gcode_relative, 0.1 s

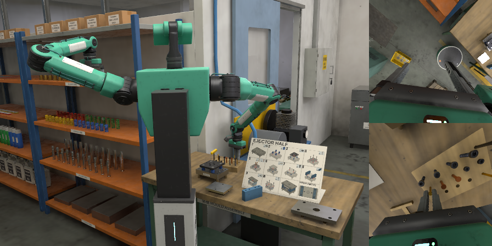R 610 -322 79, 0 0 -100, 68 74 -1, 10. L 301 504 643, 0 0 -100, 0 -100 0, 110. Base. Camera -1424 -196 773, 97 11 -22, 10 -99 -4

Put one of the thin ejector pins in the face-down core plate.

T1 G91 G1 X-0.2 Y0.0 Z3.5 A0.0 B0.0 C0.0 S0.0
